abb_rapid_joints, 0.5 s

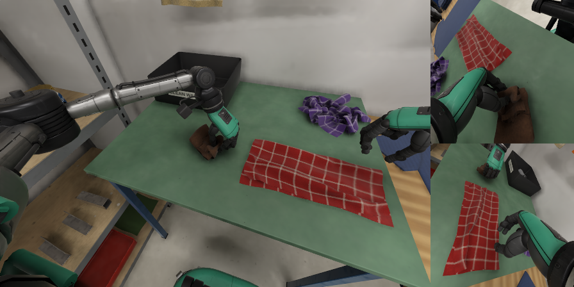R joints 59 70 -45 106 100 -70 -32, 478 -252 992, 0 0 -100, 48 88 0, 28, tips 15 25 124, 24 69 126, 7 68 125, -10 40 66, -21 39 60. L joints 80 45 -80 94 96 -76 -55, 481 137 894, 5 25 -97, 17 95 26, 10, tips 16 -32 124, 22 -57 127, 4 -58 126, -13 -57 123, -30 -60 110. Torso joints 257. Base. Head 17 41. Camera 128 25 1309, 64 22 -74, 29 -96 -3
T_ROB_R: MoveAbsJ [59.3,70.2,-45.0,106.5,100.1,-70.5,-32.3], vmax, fine, tool0;
T_ROB_R: g_MoveTo 28.4;
T_ROB_R: Set_thumb [14.9,25.0,124.5];
T_ROB_R: Set_index [23.6,68.6,125.6];
T_ROB_R: Set_middle [6.5,68.3,125.0];
T_ROB_R: Set_ring [-9.7,40.2,65.7];
T_ROB_R: Set_little [-21.4,38.9,59.6];
T_ROB_L: MoveAbsJ [80.3,45.0,-79.8,93.5,96.4,-76.0,-54.8], vmax, fine, tool0;
T_ROB_L: g_MoveTo 10.5;
T_ROB_L: Set_thumb [16.5,-32.0,124.4];
T_ROB_L: Set_index [21.7,-56.6,127.3];
T_ROB_L: Set_middle [3.8,-58.4,125.5];
T_ROB_L: Set_ring [-13.1,-57.1,122.7];
T_ROB_L: Set_little [-29.6,-59.5,110.5];
Set_torso [257.2];
Set_base [0.0,0.0,0.0];
Set_head [17.3,41.4];

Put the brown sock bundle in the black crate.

T_ROB_R: g_MoveTo 28.5;
T_ROB_R: Set_thumb [14.7,24.9,124.5];
T_ROB_R: Set_index [23.6,68.4,125.6];
T_ROB_R: Set_middle [6.6,67.9,125.3];
T_ROB_R: Set_ring [-9.8,40.0,66.2];
T_ROB_R: Set_little [-21.3,38.9,59.7];
T_ROB_L: MoveAbsJ [80.6,44.2,-79.7,93.8,96.2,-76.2,-53.7], vmax, fine, tool0;
T_ROB_L: g_MoveTo 40.6;
T_ROB_L: Set_thumb [14.8,-18.9,124.5];
T_ROB_L: Set_index [20.7,-73.9,125.6];
T_ROB_L: Set_middle [3.8,-75.4,125.5];
T_ROB_L: Set_ring [-12.1,-75.1,121.7];
T_ROB_L: Set_little [-27.0,-77.2,109.1];
